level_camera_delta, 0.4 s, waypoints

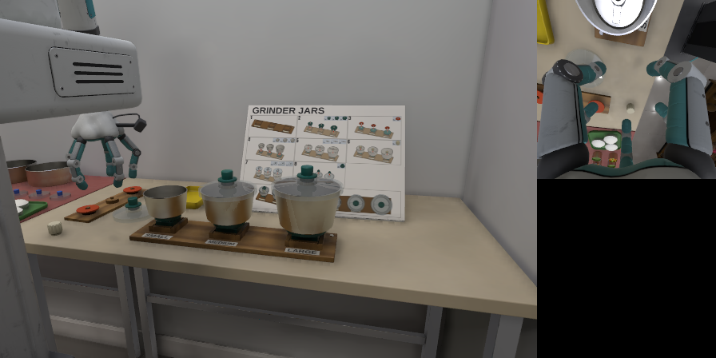R -378 205 762, 0 100 0, -85 0 -52, 101, tips 0 -58 147, 55 -18 147, 34 47 147, -34 47 147, -55 -18 147. Base. Camera 346, 0 27 96, 100 1 0

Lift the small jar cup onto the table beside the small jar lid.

R634486502500511499509t500495500i505499500m503504500r497503500l495498500 B500500500
